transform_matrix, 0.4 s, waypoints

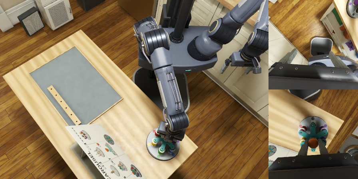R 592 -107 142, 0 0 -100, 33 94 0, 32. L 319 205 294, 0 0 -100, 0 -100 0, 110. Base. Camera 874 -314 1185, -45 5 -89, 1 100 5
right matrix: -0.945 0.328 0.003 0.592 0.328 0.945 0.004 -0.107 -0.002 0.004 -1.000 0.142; gripper: 0.032
left matrix: 1.000 -0.001 0.001 0.319 -0.001 -1.000 -0.001 0.205 0.001 0.001 -1.000 0.294; gripper: 0.110
base: 0.000 0.000 0.000

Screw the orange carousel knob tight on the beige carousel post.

right matrix: -0.903 0.429 -0.001 0.591 0.429 0.903 0.004 -0.108 0.003 0.004 -1.000 0.138; gripper: 0.000
left matrix: 1.000 -0.001 0.001 0.319 -0.001 -1.000 0.000 0.205 0.001 0.000 -1.000 0.294
